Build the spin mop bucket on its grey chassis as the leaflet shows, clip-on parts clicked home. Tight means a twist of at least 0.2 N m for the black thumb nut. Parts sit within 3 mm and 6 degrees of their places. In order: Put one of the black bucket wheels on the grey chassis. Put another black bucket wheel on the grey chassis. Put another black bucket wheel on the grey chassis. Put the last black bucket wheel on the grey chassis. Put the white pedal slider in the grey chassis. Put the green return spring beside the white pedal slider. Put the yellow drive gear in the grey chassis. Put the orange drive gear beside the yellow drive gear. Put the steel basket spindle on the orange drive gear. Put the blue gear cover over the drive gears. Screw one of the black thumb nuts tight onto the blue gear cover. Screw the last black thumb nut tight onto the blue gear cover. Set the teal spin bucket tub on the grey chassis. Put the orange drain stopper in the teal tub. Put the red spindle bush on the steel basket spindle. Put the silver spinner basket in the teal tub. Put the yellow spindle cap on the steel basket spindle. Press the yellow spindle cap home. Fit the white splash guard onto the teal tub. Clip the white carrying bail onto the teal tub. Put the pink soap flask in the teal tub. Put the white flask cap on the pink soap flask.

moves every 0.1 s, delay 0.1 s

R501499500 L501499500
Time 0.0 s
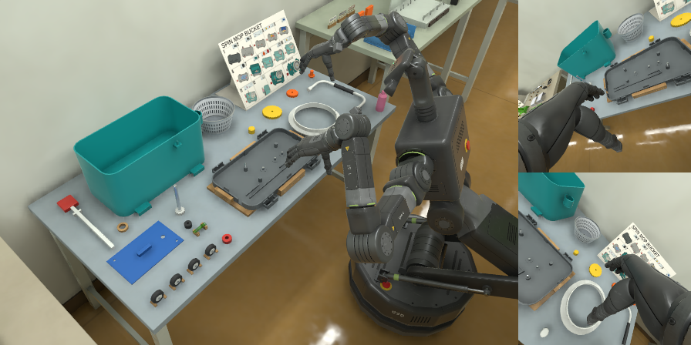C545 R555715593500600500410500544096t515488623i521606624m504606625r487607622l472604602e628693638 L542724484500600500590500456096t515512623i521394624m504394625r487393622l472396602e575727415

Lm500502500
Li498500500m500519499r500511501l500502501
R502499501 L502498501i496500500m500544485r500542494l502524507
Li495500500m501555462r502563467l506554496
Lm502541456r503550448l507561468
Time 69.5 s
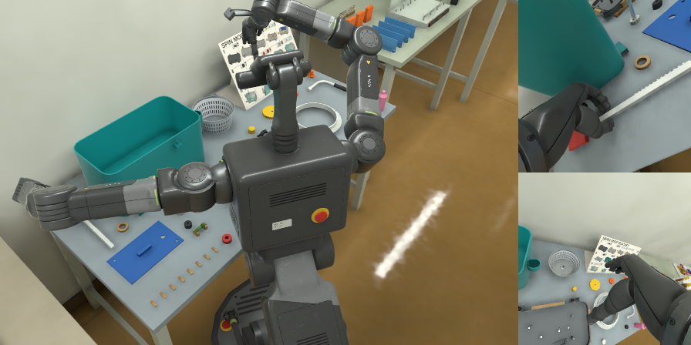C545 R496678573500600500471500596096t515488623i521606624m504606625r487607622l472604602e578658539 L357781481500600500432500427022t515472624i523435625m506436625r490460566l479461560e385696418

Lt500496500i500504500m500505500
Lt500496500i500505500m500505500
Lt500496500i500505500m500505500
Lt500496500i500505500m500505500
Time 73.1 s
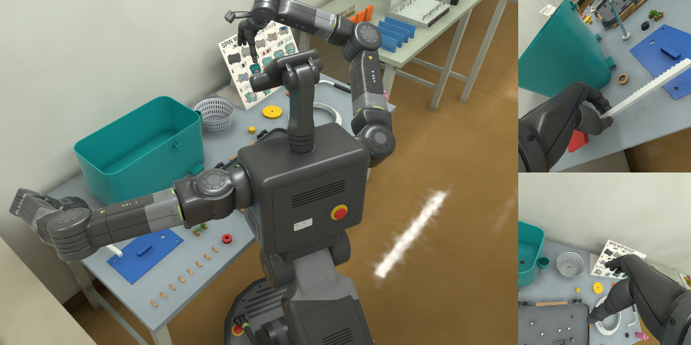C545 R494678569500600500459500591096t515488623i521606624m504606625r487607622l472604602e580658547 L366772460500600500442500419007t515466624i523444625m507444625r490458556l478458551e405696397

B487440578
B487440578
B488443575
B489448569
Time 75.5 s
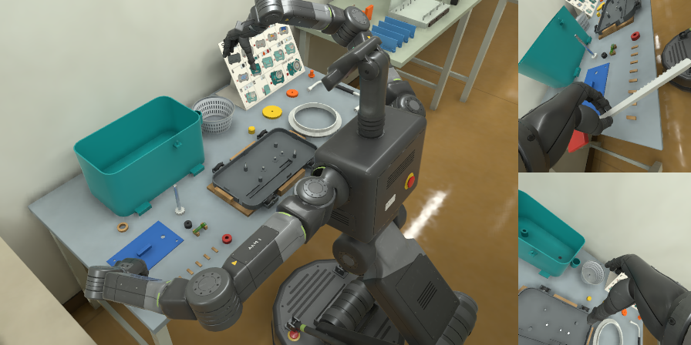C545 R488678556500600500424500566096t515488623i521606624m504606625r487607622l472604602e574658571 L423768410501600500488500401007t515466624i523444625m507444625r490458556l478458551e483696358

L537497546500487500500
L537498546501486500500
L537499546501486500500
L537499545500485500500
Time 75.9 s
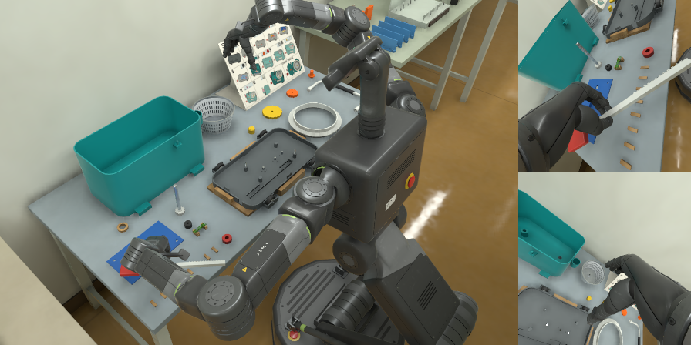C545 R488678556500600500424500566096t515488623i521606624m504606625r487607622l472604602e574658571 L437768428500600500505500400007t515466624i523444625m507444625r490458556l478458551e489695354

L537499545500485500500e492500505
L537498545500485500500e487502509
L536498545500485500500
L535498544500485500500
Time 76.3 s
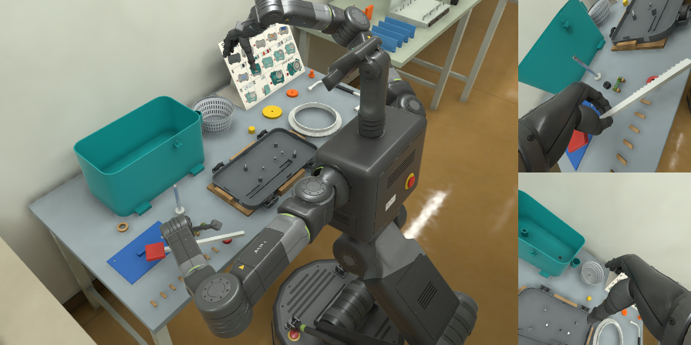C545 R488679556500600500424500566096t515488623i521606624m504606625r487607622l472604602e574658571 L451768447500600499525500403007t515466624i523444625m507444625r490458556l478458551e486695356

L535499544501485500500
L534499543501485500500
L535498545501485501500e460504550
L535498546500485501500
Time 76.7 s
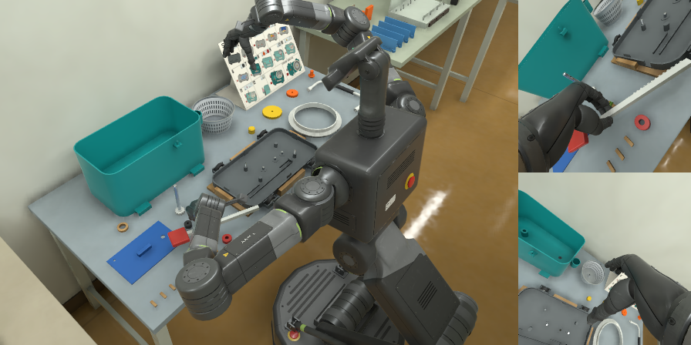C545 R488678556500600500424500566096t515488623i521606624m504606625r487607622l472604602e574658571 L465768465500600500544500410007t515466624i523444625m507444625r490458556l478458551e474697367

L536497547500485501500
L537499546500486500500
L537499545501486500500
L536499544500487500500e486516586
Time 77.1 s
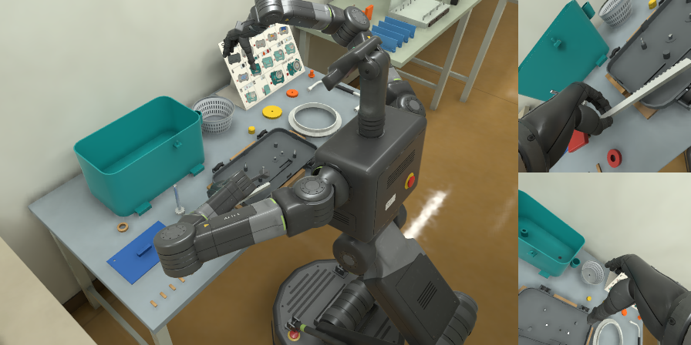C545 R488679556500600500424500566096t515488623i521606624m504606625r487607622l472604602e574658571 L479768483499600499561500421007t515466624i523444625m507444625r490458556l478458551e458701395

L533499541500489500500e496513581
L528500534500492500500e502511566
L520504524500494500500
L512503514i499507498m499511495r500499500
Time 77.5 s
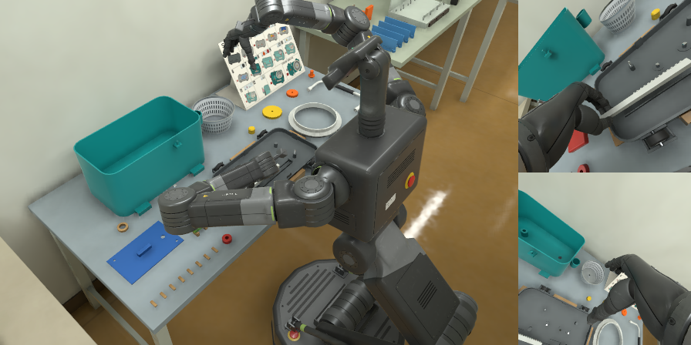C545 R488679556500600500424500566096t515488623i521606624m504606625r487607622l472604602e574658571 L492768500499600500572500431007t515466624i523444625m507444625r490458556l478458551e455707427

hold
hold
hold
hold
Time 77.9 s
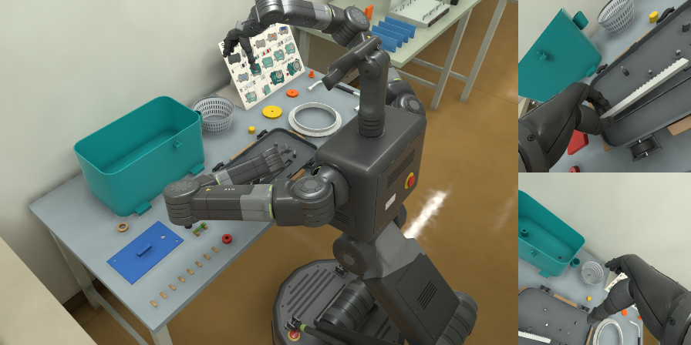C545 R488678556500600500424500566096t515488623i521606624m504606625r487607622l472604602e574658571 L495769504499600500574500433007t516466624i523443626m507445625r490457556l478458551e456709434

hold
hold
L500500499
hold
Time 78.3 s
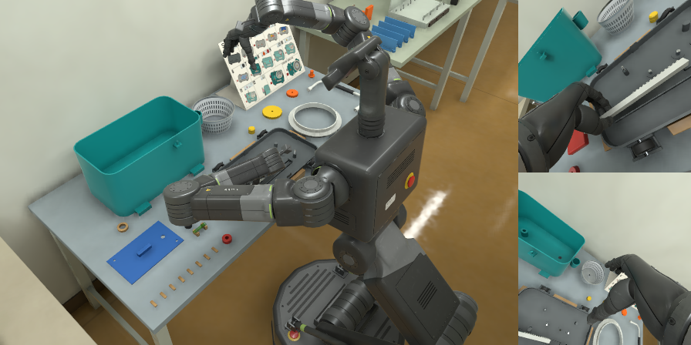C545 R488678556500600500424500566096t515488623i521606624m504606625r487607622l472604602e574658571 L495769504499600500574500433007t516466624i523443626m507445625r490457556l478458551e456709434

hold
L500499500
hold
hold
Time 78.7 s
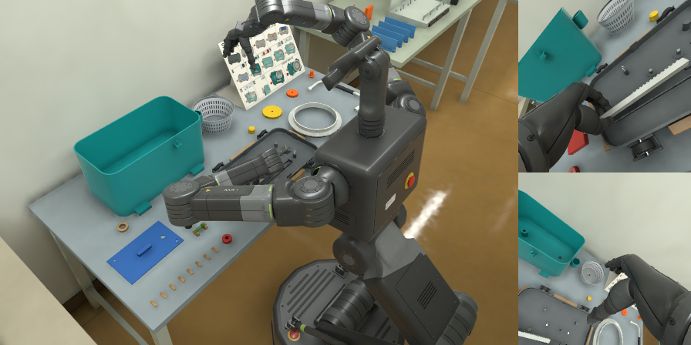C545 R488678556500600500424500566096t515488623i521606624m504606625r487607622l472604602e574658571 L494769504499600500574500433007t516466624i523443626m507445625r490457556l478458551e456709433

hold
Lt500482494i499508497m499510495
L501500499501502500500
L501502498502504500500
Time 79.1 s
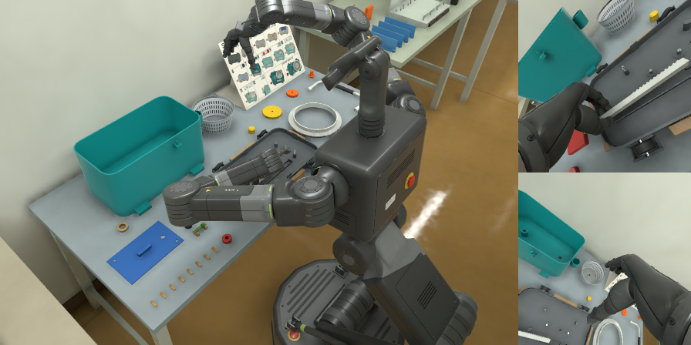C545 R488678556500600500424500566096t515488623i521606624m504606625r487607622l472604602e574658571 L494770504499600500574500433007t516466624i524443626m507445625r490457556l478458551e456709433

L501505498
L501507499
L501507500
L501506500
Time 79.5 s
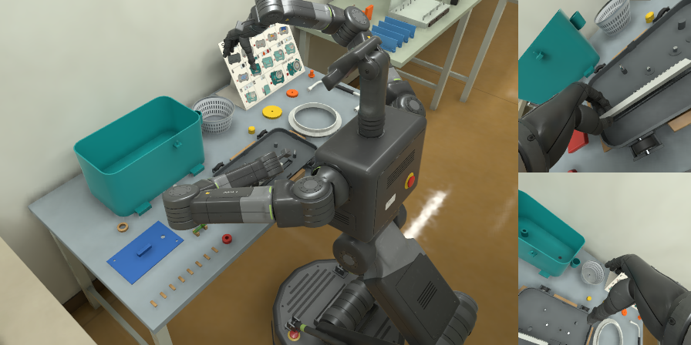C545 R488678556500600500424500566096t515488623i521606624m504606625r487607622l472604602e574658571 L494772503500600501572501430007t515466624i524444625m506444625r490457556l478458551e456710431

hold
hold
hold
hold
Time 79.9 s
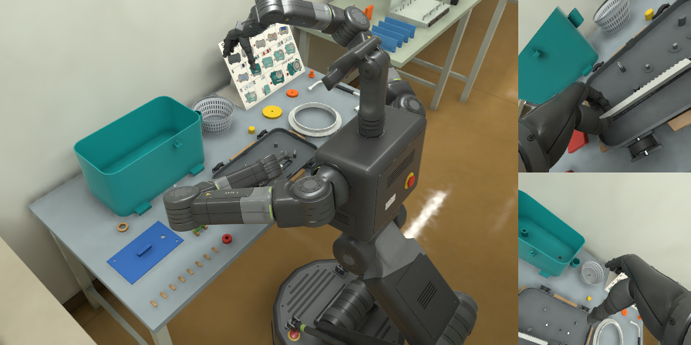C545 R488678556500600500424500566096t515488623i521606624m504606625r487607622l472604602e574658571 L494774503500600501572501430007t515466624i524444625m506444625r490457556l478458551e456712431

hold
hold
hold
hold
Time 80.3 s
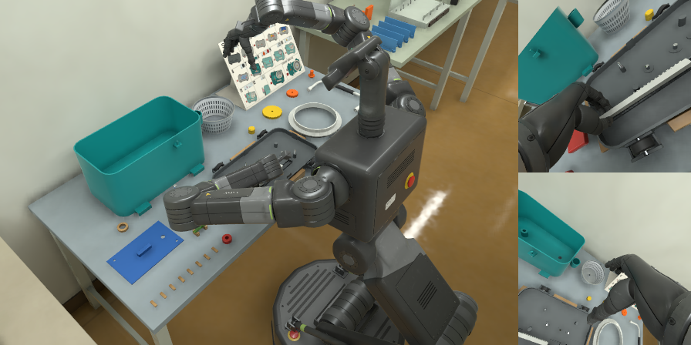C545 R488678556500600500424500566096t515488623i521606624m504606625r487607622l472604602e574658571 L494774503499600501572501430007t515466624i524444625m506444625r490457556l478458551e456712431

hold
L501504500
L501508500
L501507499
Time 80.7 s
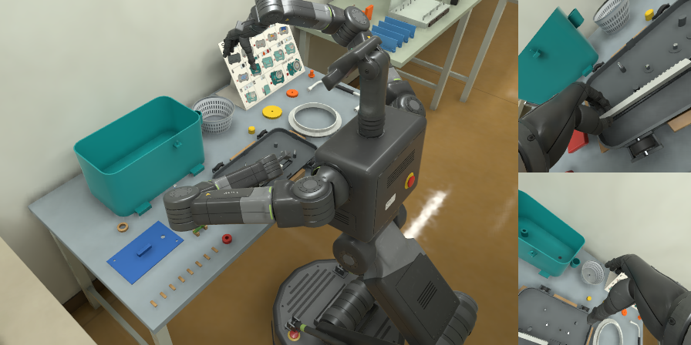C545 R488678556500600500424500566096t515488623i521606624m504606625r487607622l472604602e574658571 L494774503499600501572501430007t515466624i524444625m506444625r490457556l478458551e456712431

hold
hold
Lt501486495i499506498m499508496
L500501500t500495499i500502500m500503499
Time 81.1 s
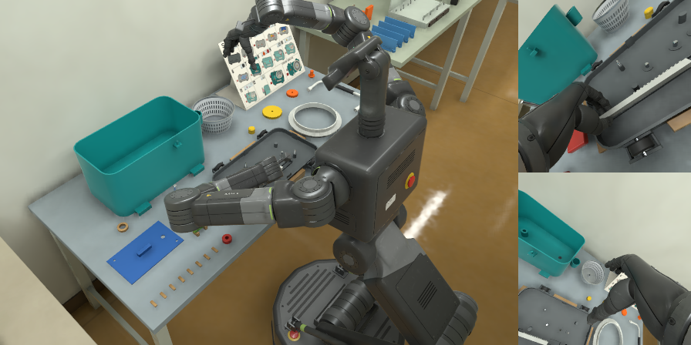C545 R488678556500600500424500566096t515488623i521606624m504606625r487607622l472604602e574658571 L494776503499600502572502430006t515466624i524444625m506444625r490457556l478458551e457713431

Lt500501500i500499500m500499500
Lt500501500i500499500m500499500
Lt500501499i500498499m500497500
Lt500501500i500497500m500496501
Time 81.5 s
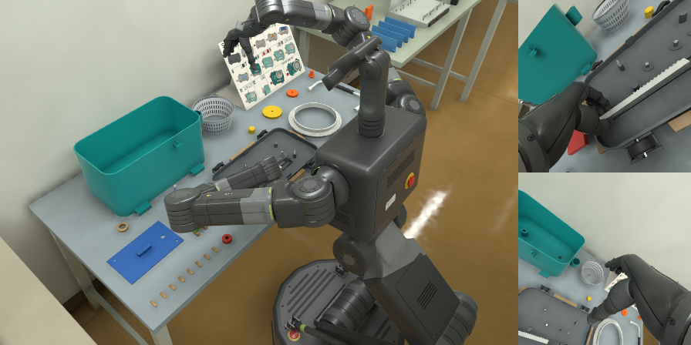C545 R488679556500600500424500566096t515488623i521606624m504606625r487607622l472604602e574658571 L494776504499600501572501430010t515468625i524442626m506444625r490457556l478458551e457713431

Lt500504500i500495500m500492501r500501501l500501501
Lt500503500m500491501r500502504l500500503
Lt500501500m500491501l501502505
L501488500t500499500m500497500r500501507l501501503e498491500
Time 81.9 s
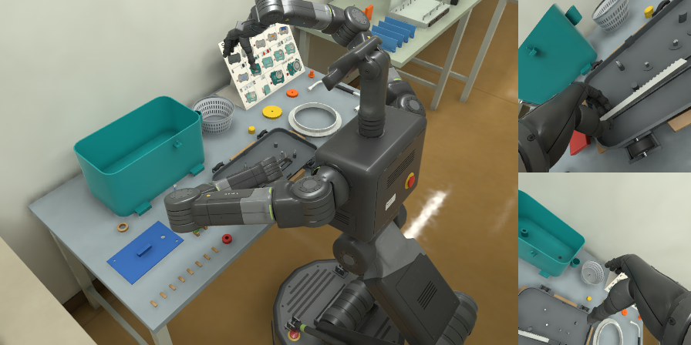C545 R488678556500600500424500566096t515488623i521606624m504606625r487607622l472604602e574658571 L494776503499600501572501430018t515471625i524438626m506438625r490458558l478459552e457713431

L501469500m500501500l500500502e496480501
L501464500r500500504l501501503
L501479499m500502500r500500502
Lr500500502l501501503
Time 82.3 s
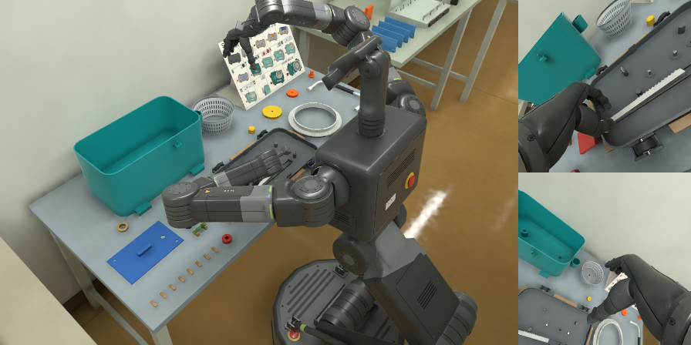C545 R488678556500600500424500566096t515488623i521606624m504606625r487607622l472604602e574658571 L494767503499600502572502430019t515470625i524437626m506436626r490460564l478460557e456708431

hold
Ll500500501
hold
Lt499504501i499493502m500503497
Lt499517502i497479503m499515485
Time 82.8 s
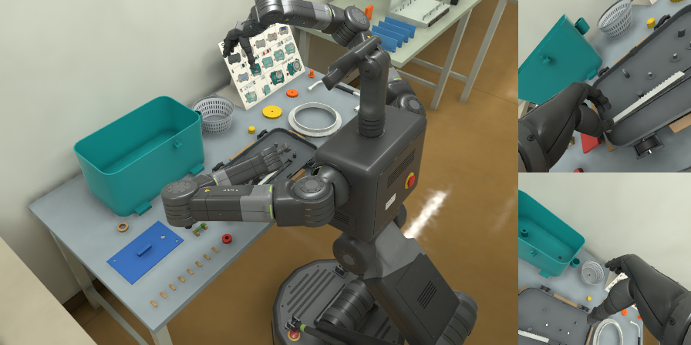C545 R488679556500600500424500566096t515488623i521606624m504606625r487607622l472604602e574658571 L494766503499600501572501430018t515470625i524437626m506437625r490460566l479461559e455707431

Lt500531501i497467501m499518469
Lt500535497i494467496m500515459
Lt501526496i494479495m501505467
Li494490497
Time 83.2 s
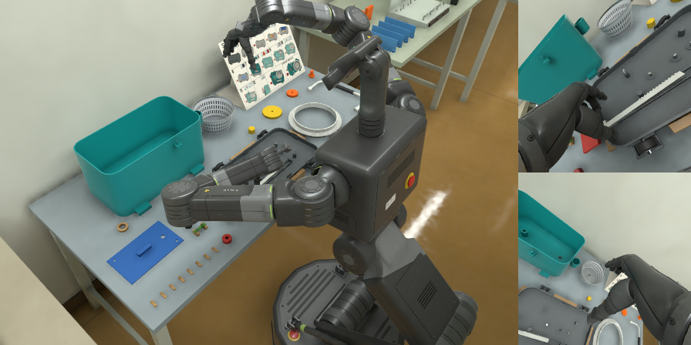C545 R488678556500600500424500566096t515488623i521606624m504606625r487607622l472604602e574658571 L494766503499600501572501430053t515499626i521404627m505456593r490460566l479461559e455707431

Li497494498m500499493
hold
Lm500500499
L497498496t500491501i500504501
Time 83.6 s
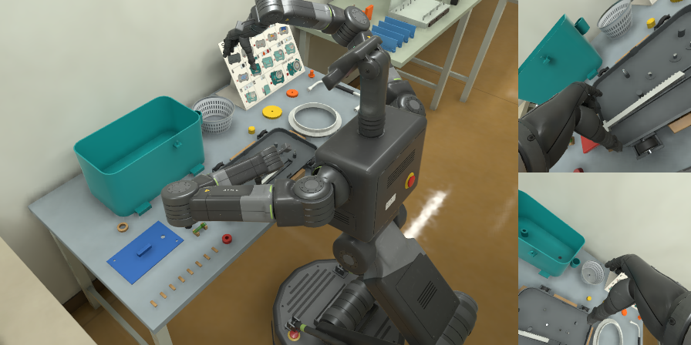C545 R488678556500600500424500566096t515488623i521606624m504606625r487607622l472604602e574658571 L494766503499600501572501430072t515512623i515395624m506456575r490460566l479461559e455707431

L487499488t500485502i500510502
L476499478500499500500t499485501i500512501
L466499470499498500500t500488500i500513500e498489446
L461499466t500489500i500511500e502486440
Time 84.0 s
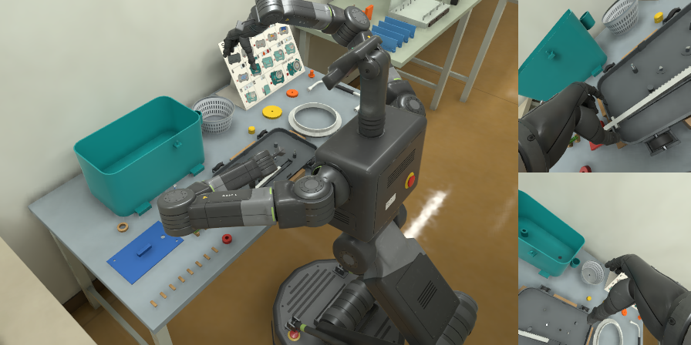C545 R488678556500600500424500566096t515488623i521606624m504606625r487607622l472604602e574658571 L488766498499600501572501431051t515497625i515407626m506456575r490460566l479461559e455706423

L459499465499498500500t500488500i500512500e506486436
L460499465t500487500i500512500e512489439
L460498465500498500500t500490500i500511500e517489442
L460499465500498500500t500499500i500503500
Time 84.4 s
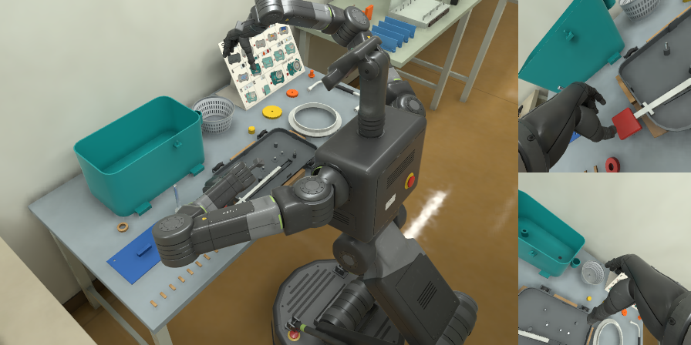C545 R488678556500600500424500566096t515488623i521606624m504606625r487607622l472604602e574658571 L471766483500600500574500433029t515483625i515422625m506456575r490460566l479461559e457701398

L463501467500498500500t500503500i500501500
L469505473t500498500i500503500
L480511483499499500500t500495499i500506499m500500499r500500499
L490512491t500499500i500501500m500501500r500501500
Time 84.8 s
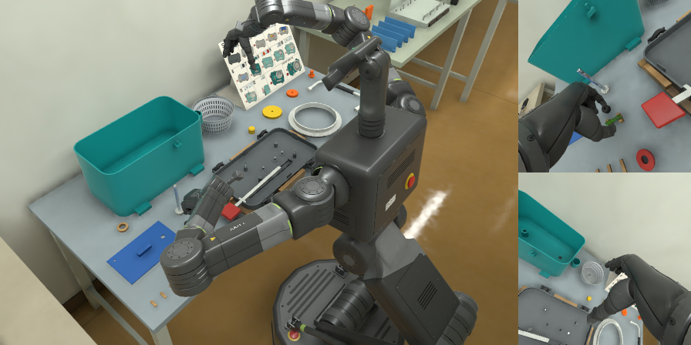C545 R488678556500600500424500566096t515488623i521606624m504606625r487607622l472604602e574658571 L457767471500600500575500434025t515481625i515426626m506456574r490460566l479461559e466698379

L497507497t500497500i500502500m500501500r500500499
L500502499t501491499i501508499m500500498r500500498l500500499
Lt500499500i500501500m500499500r500499500l500500501
Lr500500501
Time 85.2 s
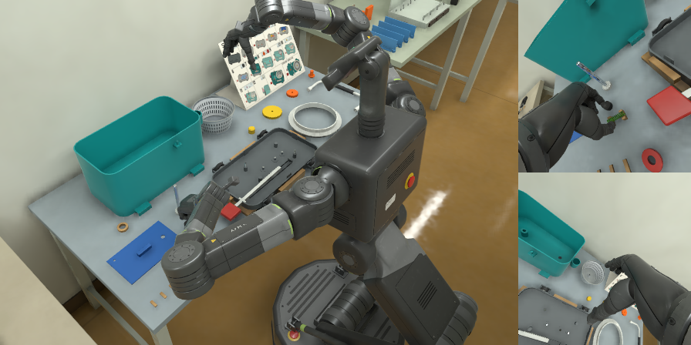C545 R488679556500600500424500566096t515488623i521606624m504606625r487607622l472604602e574658571 L455771469500600499576499435015t516475624i516432625m506457573r490460565l479461559e467699377

Ll500500501
hold
hold
L502498501
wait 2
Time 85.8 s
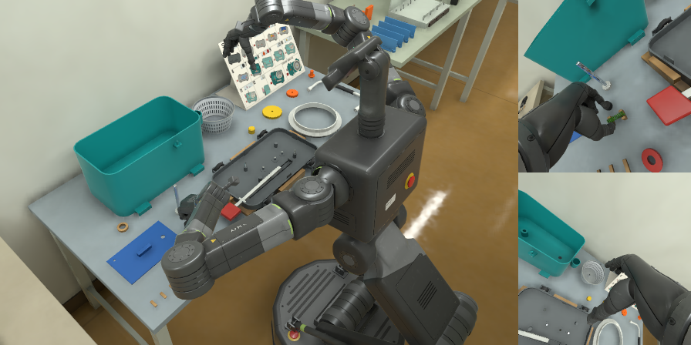C545 R488678556500600500424500566096t515488623i521606624m504606625r487607622l472604602e574658571 L455771469500600499576499435021t515479624i516428625m506456574r490460566l478461560e467699378

hold
L501507500t500494500i500504500
L501515499
L501518499t500494500i500505500
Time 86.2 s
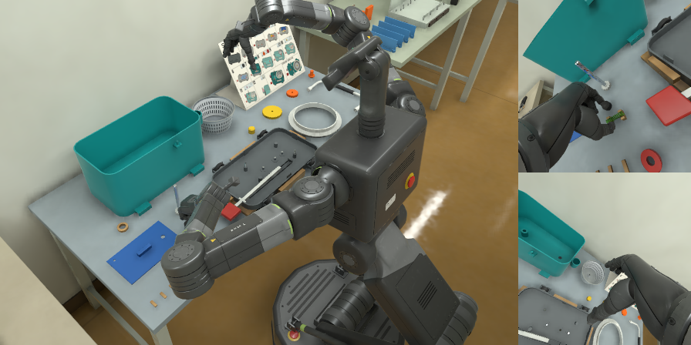C545 R488678556500600500424500566096t515488623i521606624m504606625r487607622l472604602e574658571 L455773469500600499576499435018t515476625i516430625m506456574r490460566l478461560e466699378

L501515500t500495500i500505500
L501510500t500495500i500505500
L501506500t500496500i500505500
Lt500495500i500505500
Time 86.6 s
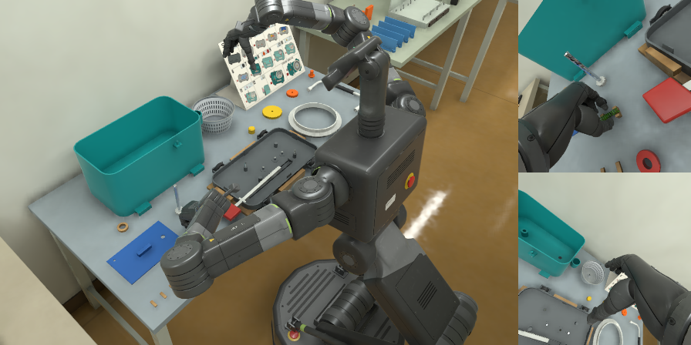C545 R488678556500600500424500566096t515488623i521606624m504606625r487607622l472604602e574658571 L455778469500600499576499435008t515469625i516436626m506456574r490460566l478461560e466701379

Lt500495500i500505500
Lt499495500i500505500
Lt499495500i500505500
Lt500500499i501506500
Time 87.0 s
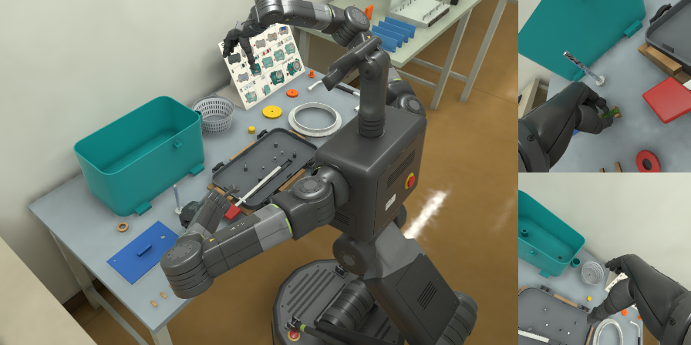C545 R488678556500600500424500566096t515488623i521606624m504606625r487607622l472604602e574658571 L455779469500600499576499435001t515465625i516441626m506456574r490460566l478461560e466701380

L501499500t501495498i501504498r500500499l501500499
Lt501491497i501508497m500500498r500500497l501499498
Lt501486496i501510496m500500497l501500497
Li502510496m500500497r500500497l501500497
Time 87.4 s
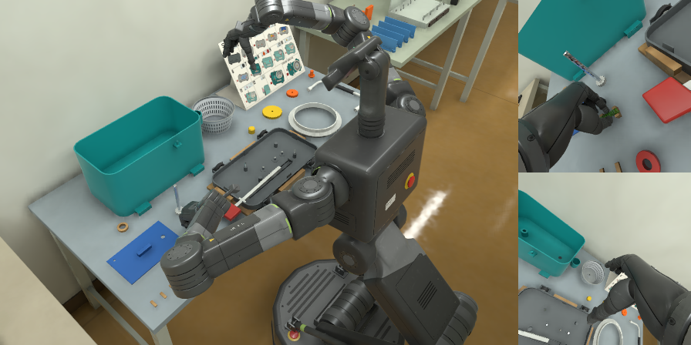C545 R488678556500600500424500566096t515488623i521606624m504606625r487607622l472604602e574658571 L455779469500600499576499435000t515464624i516443625m506456573r490460564l479461559e466701380

Li502511496m500500497r500500497l501500497
Lm500500497r500500497
L502492501m500500497r500500497l500500498
L504479503
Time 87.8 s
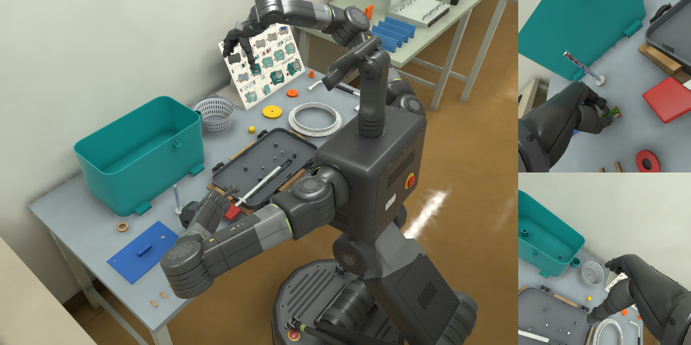C545 R488678556500600500424500566096t515488623i521606624m504606625r487607622l472604602e574658571 L455779469500600499576499435000t515463624i516443625m506456569r490460561l479461555e466701380

L511471511m500500497r500499497l500500498e496491506
L523471522e488493522
L534477533
L540485538t502488496m500500497r500499498l500499498
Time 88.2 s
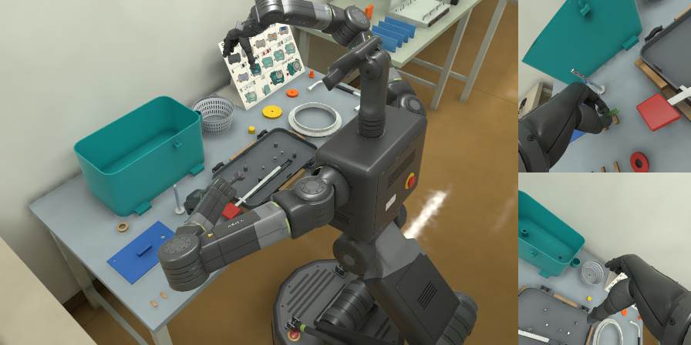C545 R488678556500600500424500566096t515488623i521606624m504606625r487607622l472604602e574658571 L461768475500600500576500435000t515463624i516443625m506456566r490459558l479461553e464699383

L541492540
L543495540e484508567
L543496540m500499498r499499499l500499499e489507570
L542496540e496507571
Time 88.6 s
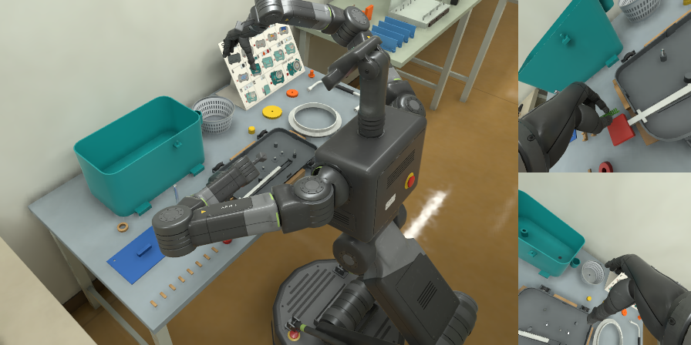C545 R488679556500600500424500566096t515488623i521606624m504606625r487607622l472604602e574658571 L477766492500600499576499435000t515463624i516443625m506455564r490458556l478460551e456702406

L542496540e502509571
L543497540e508509569
L542497540e514509567
L541496540e519508563
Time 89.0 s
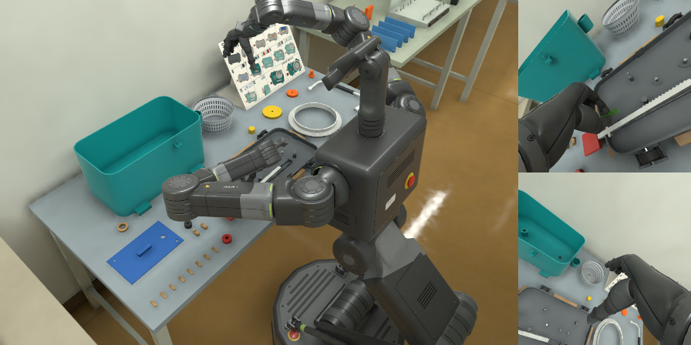C545 R488678556500600500424500566096t515488623i521606624m504606625r487607622l472604602e574658571 L494765508500600499576500435000t515463624i516443625m506454562r490458556l478459551e456705434

L542497539e523508560
L542496540e528506557
L542497539e531505553
L542498540e534506549
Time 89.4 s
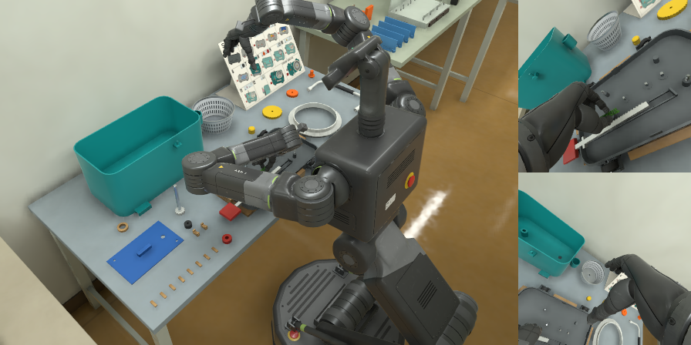C545 R488678556500600500424500566096t515488623i521606624m504606625r487607622l472604602e574658571 L510764525500600499576499435000t515463624i516443625m506454562r490458556l478459551e464708459

L539504537e535508542
L535511533e534512534
L526518524e528522521
L515522514e519531507
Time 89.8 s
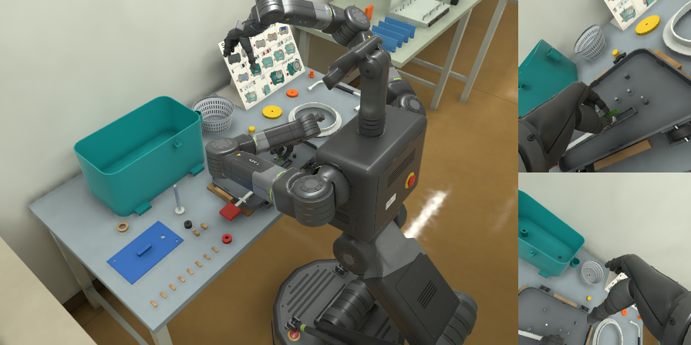C545 R488678556500600500424500566096t515488623i521606624m504606625r487607622l472604602e574658571 L526766540500600499576499435000t515463624i516443625m506454562r490458556l478459551e478711477

L506518505e510526498
L501509500e503514497
L500501499
hold
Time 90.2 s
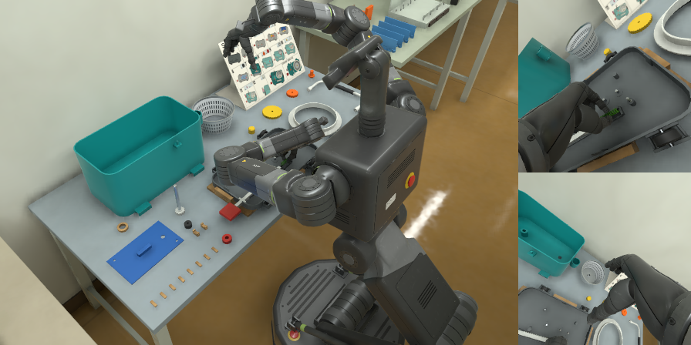C545 R488679556500600500424500566096t515488623i521606624m504606625r487607622l472604602e574658571 L528773542500600499576499435000t515463624i516443625m506454562r490458556l478459551e484720479

hold
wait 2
L499499498
L499499497
hold
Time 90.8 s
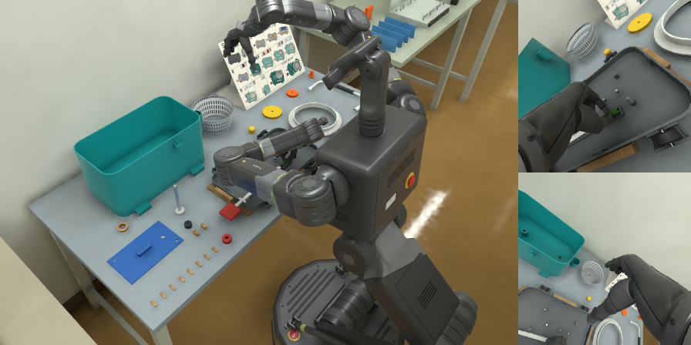C545 R488678556500600500424500566096t515488623i521606624m504606625r487607622l472604602e574658571 L528773542500600499576500435000t515463624i516443625m506454562r490458556l478459551e483720479

hold
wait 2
L499500499500499500500e502508497
L499505499e503514495
L500510498e503515495
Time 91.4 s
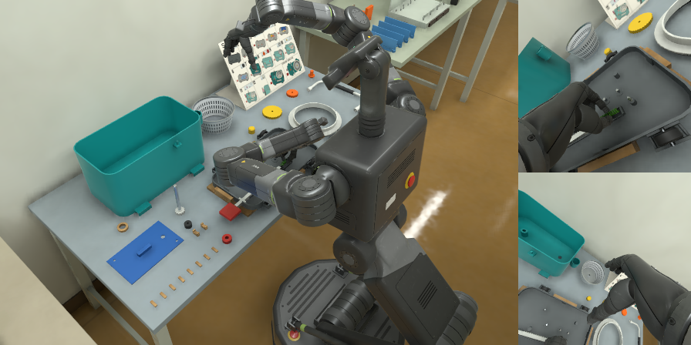C545 R488678556500600500424500566096t515488623i521606624m504606625r487607622l472604602e574658571 L528773542500600499576500435000t515463624i516443625m506454562r490458556l478459551e483721478

L500508498e502509497
L500503499
hold
hold
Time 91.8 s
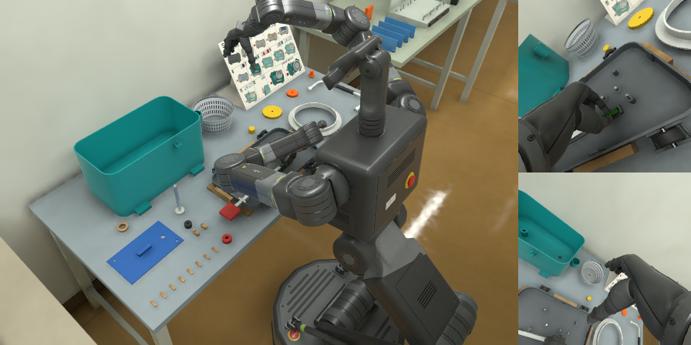C545 R488678556500600500424500566096t515488623i521606624m504606625r487607622l472604602e574658571 L528776542500600499576499435000t515463624i516443625m506454562r490458556l478459551e484725477

hold
Lt501494498i501506498
Lt500501500i500501500
Li500499500
Lt500501500i500498500
Lt500501500i500497500
Lt500502500i499497500
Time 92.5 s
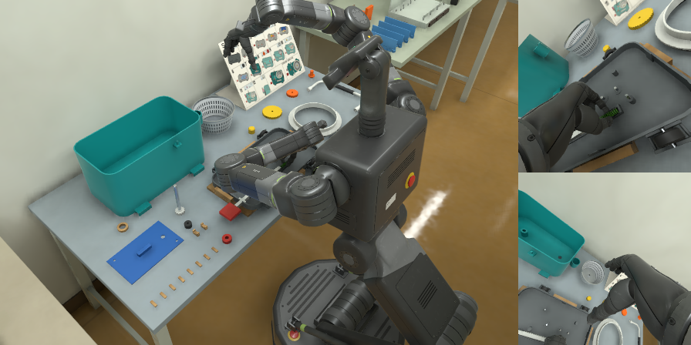C545 R488678556500600500424500566096t515488623i521606624m504606625r487607622l472604602e574658571 L528776542500600499576499435002t515465625i516441626m506454562r490458556l478459551e484725477

Lt500504500i499496500m500501504r500500503l500500502
Lm500500505r500501504l500501503
Lm500501505r500502507l501502506
Lm500502505l501501504
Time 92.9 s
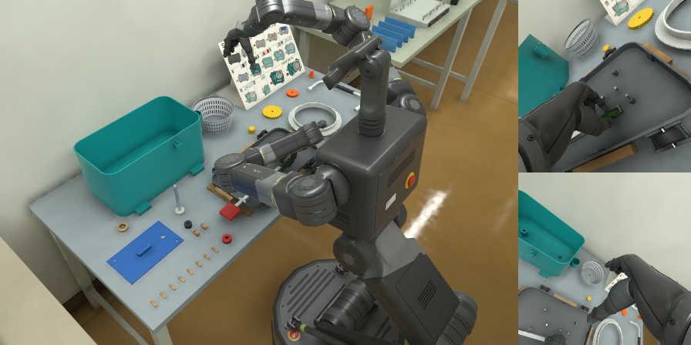C545 R488678556500600500424500566096t515488623i521606624m504606625r487607622l472604602e574658571 L528776542500600499576499435007t515469625i515437626m506455566r490458558l478459553e484725477

Ri501500500r500492501l500499501 Lm500502505r500500504l500500503
Ri502500500m501500500r500462496l502480507 Lm500499504r500500502l500500502
Rm502500500r502437471l505448498 Lm500499503r500500502
Ri502500500m502500500r502447450l507438471 Lm500500502r500500502l501500502
